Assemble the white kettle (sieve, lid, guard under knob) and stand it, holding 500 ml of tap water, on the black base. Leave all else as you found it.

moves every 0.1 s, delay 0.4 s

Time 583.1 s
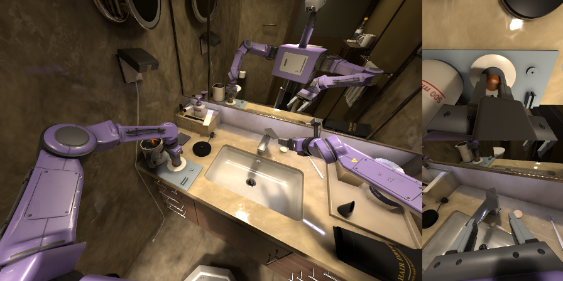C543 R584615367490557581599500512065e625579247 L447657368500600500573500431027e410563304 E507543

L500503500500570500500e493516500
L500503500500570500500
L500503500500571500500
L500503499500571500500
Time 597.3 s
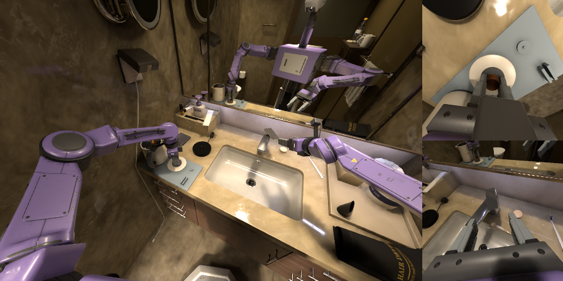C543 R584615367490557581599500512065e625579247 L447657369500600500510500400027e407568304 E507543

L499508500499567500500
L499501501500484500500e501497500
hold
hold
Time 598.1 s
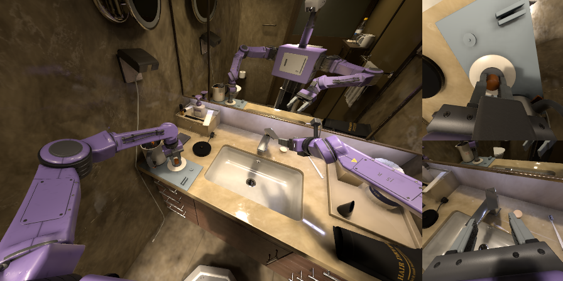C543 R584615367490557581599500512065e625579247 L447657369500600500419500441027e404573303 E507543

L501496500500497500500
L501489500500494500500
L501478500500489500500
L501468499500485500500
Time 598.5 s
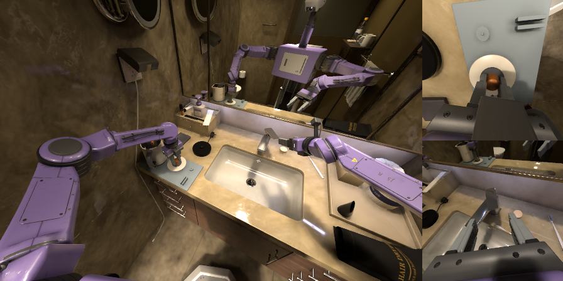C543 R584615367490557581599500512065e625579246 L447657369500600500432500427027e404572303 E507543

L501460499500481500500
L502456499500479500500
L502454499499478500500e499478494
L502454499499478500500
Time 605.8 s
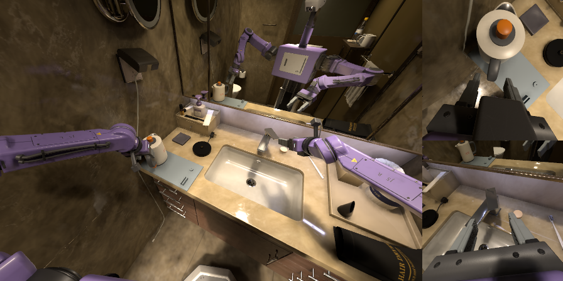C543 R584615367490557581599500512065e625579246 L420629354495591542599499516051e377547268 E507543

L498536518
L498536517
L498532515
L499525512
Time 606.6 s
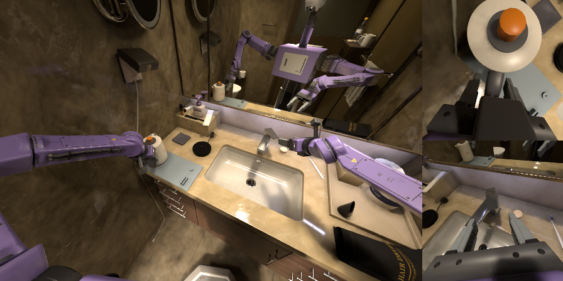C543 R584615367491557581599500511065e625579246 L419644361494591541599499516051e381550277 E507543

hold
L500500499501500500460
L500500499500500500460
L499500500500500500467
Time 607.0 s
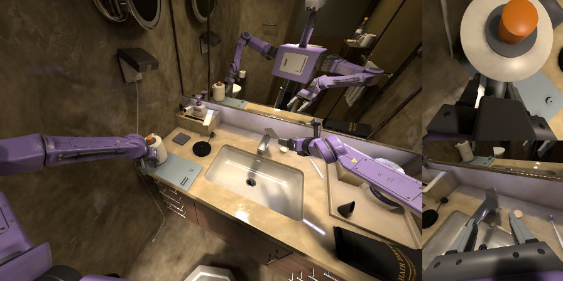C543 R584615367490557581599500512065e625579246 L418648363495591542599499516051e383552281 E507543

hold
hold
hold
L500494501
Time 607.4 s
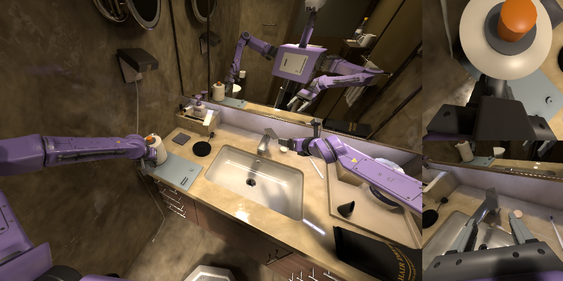C543 R584615367490557581599500512065e625579246 L418648363495591542599499516029e383552281 E507543

L500487501
L500477501
L500469500
L501467500
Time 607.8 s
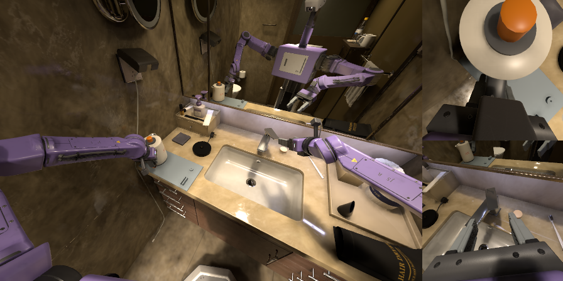C543 R584615367490557581599500512065e625579246 L418648363495591542599499515029e383552281 E507543

L501469499
L501479499
Le496500495
hold
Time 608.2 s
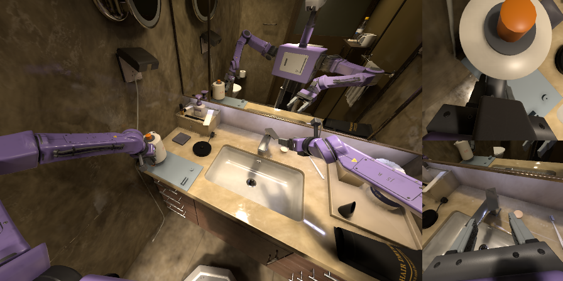C543 R584615367491558581599500512065e626579246 L419642362495592539599498516029e383550278 E507543

hold
hold
hold
hold
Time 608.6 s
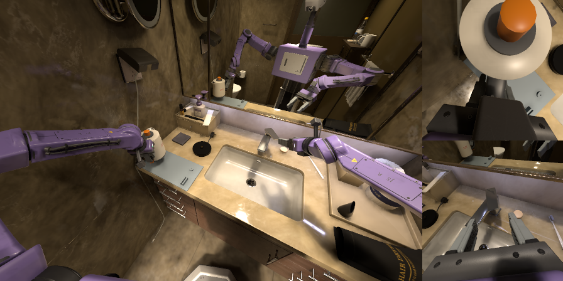C543 R584615367490557581599500512065e626579246 L419637362495592539599499516029e382548276 E507543

hold
L500495500
L501494500
hold
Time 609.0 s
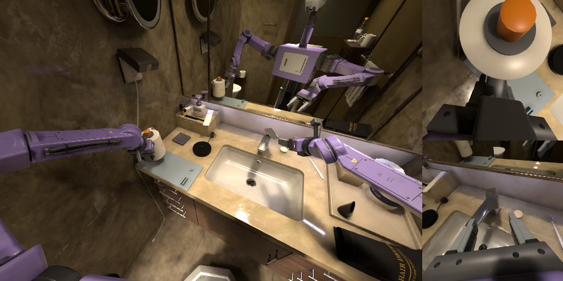C543 R584615367491557581599500512065e626579246 L419637362495592540599498516029e382549276 E507543

L501494499504500501500
hold
L500496499
hold
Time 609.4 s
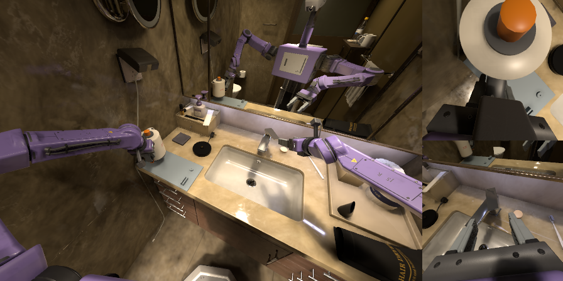C543 R584615367491557581599500512065e626579246 L419637362495592540599498516029e382549276 E507543

L505496501
L513495504
L525495508504502500500
L537495512504503501500
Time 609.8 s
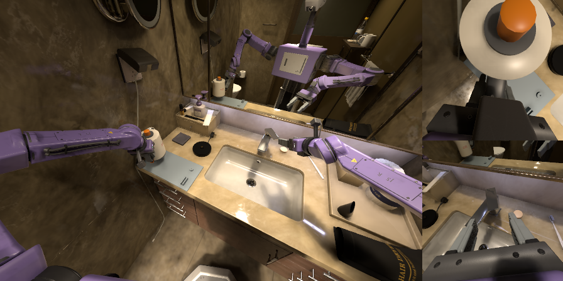C543 R584615367490557581599500512065e626579246 L419636362495591541599499516029e381549276 E507543

L546496514504504501500
L551496516503504501500e535495529
L553496516503504500500
L553495516503504500500
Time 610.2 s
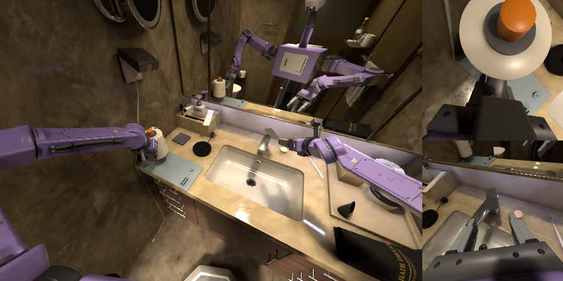C543 R584615367491557581599500511065e626579246 L423637364495591541599498515029e384548278 E507543

L553495516503504500500
L553495516503504500500
L554495517503505500500e538506522
L553495517504505500500
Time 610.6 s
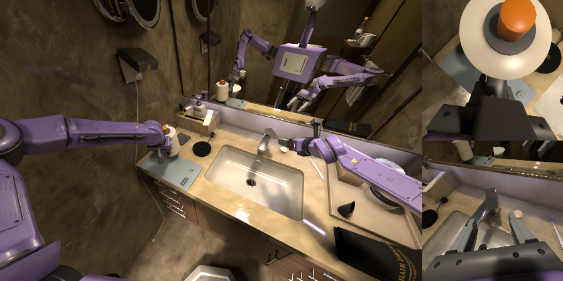C543 R584615367491558581599500511065e625579246 L440637369497591541599499510029e395546287 E507543

L553495517504504500500
L552495517504504500500
L549496516503503500500
L542499514503503500500
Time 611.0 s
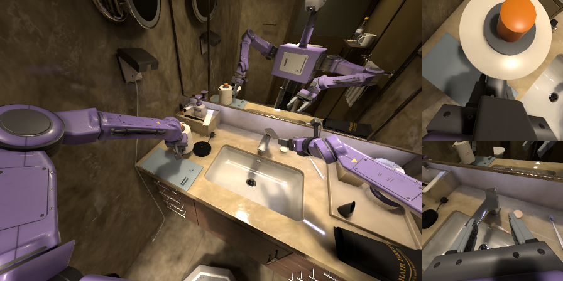C543 R584615367491557581599500511065e625579246 L457637375499591541600499505029e408546296 E507543

L530504510503502500500
L516510506
L505511502e506510506
L499510501e501509505
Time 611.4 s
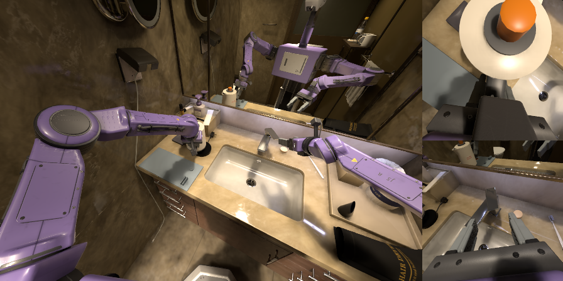C543 R584615367491557581599500511065e625579246 L475637381501591541600499501029e421549302 E507543

L498508500e500507504
L499506500e502503502
L500504499e503502502
Le502500501
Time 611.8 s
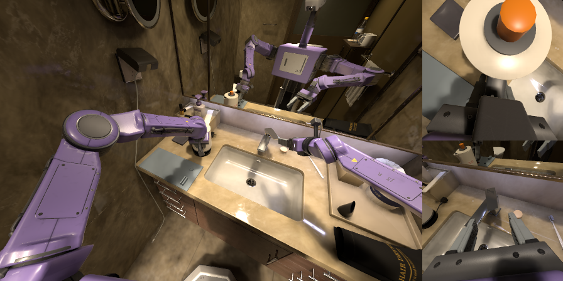C543 R584615367490557581599500512065e625579246 L481642383501591541600499499029e428554304 E507543

hold
hold
L499501500500500500521
L499499499500500500540
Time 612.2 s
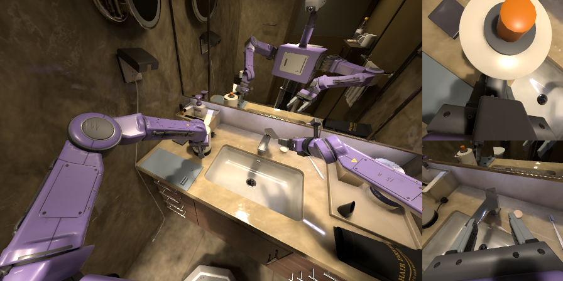C543 R584615367490557581599500512065e625579246 L481644383501590543600499499029e428556306 E507543

L499493497500500500536
L500484493
L499473488
L499464482
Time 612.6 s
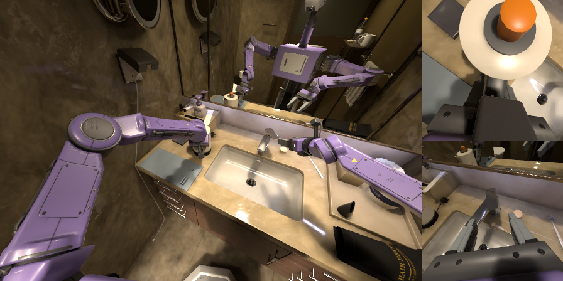C543 R584615367490557581599500512065e625579246 L480644383501590543600499499050e428556306 E507543

L499457479
L499454478
L499454478e485473482
L499456480
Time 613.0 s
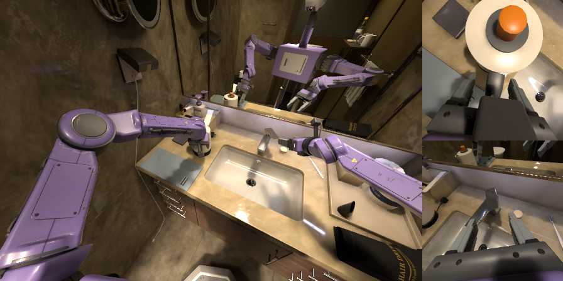C543 R584615367490557581599500512065e625579246 L480639381501590543600499499070e427553304 E507543

L499464483
L499473487499500500500
L500484492
hold
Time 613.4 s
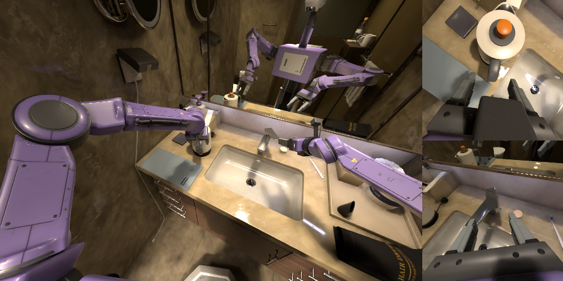C543 R584615367490557581599500512065e625579246 L480624374501590543600499499070e423542299 E507543

hold
hold
hold
hold
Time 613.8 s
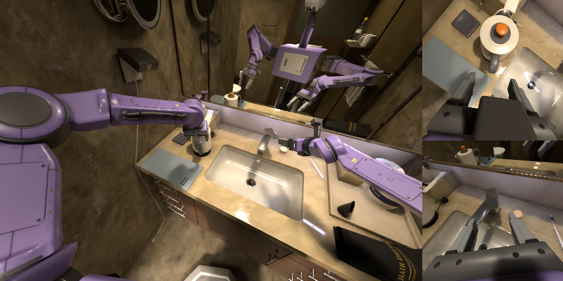C543 R584615367490557581599500512065e625579247 L480615370502590543600499499070e419537295 E507543

L499501500
hold
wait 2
L500500500
hold
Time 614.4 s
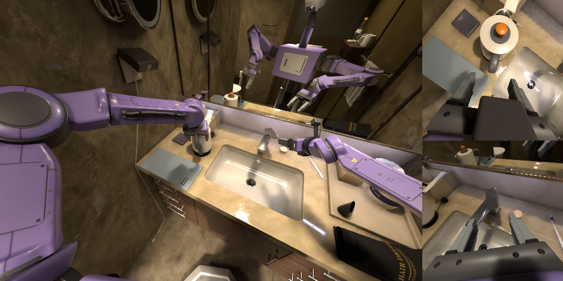C543 R584615367490557581599500512065e625579246 L480615370501591542600499499070e419537294 E507543

hold
hold
hold
hold
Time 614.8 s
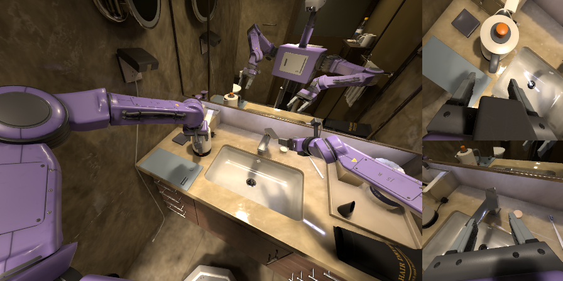C543 R584615367490557581599500512065e625579246 L480615370501591542600499499070e419537294 E507543

hold
hold
hold
hold
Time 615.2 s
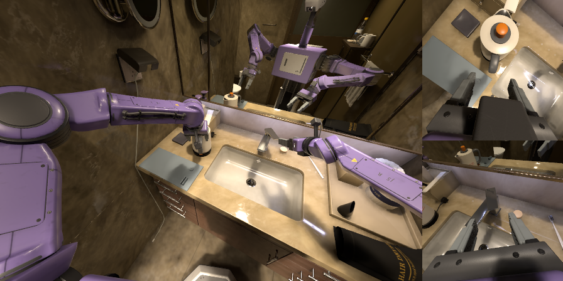C543 R584615367490557581599500512065e625579246 L480615370501591542600499499070e419537294 E507543

done
